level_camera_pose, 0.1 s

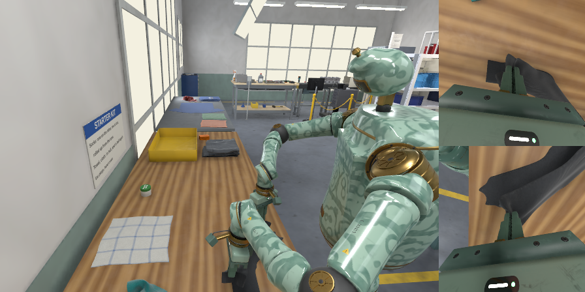R 185 614 791, 0 100 0, -82 0 -58, 3. L 51 615 535, -13 99 -1, -8 0 100, 4. Base. Camera 1518, 1 36 93, 100 -2 0
R546653448500600500418500442003 L513654384487599499492500600004 B500500500

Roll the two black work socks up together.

R549657447500600500418500442000 L516658383487599499492500600002
